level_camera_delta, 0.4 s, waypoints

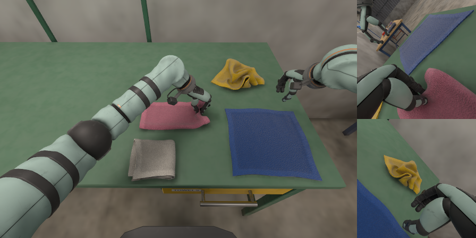R 341 408 405, 0 100 0, 0 0 100, 28, tips 13 19 104, 18 60 105, 4 59 105. L 79 495 406, 2 100 0, -100 2 0, 2, tips 13 -29 105, 18 -43 106, 3 -43 106. Base. Head 0 45. Camera 1342, 0 80 60, 100 0 0

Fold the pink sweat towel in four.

R500500500500500500500t500500500i500500500m500500500 L479470500500500490498t504468484i497522488m501512494 B500500500 E500501
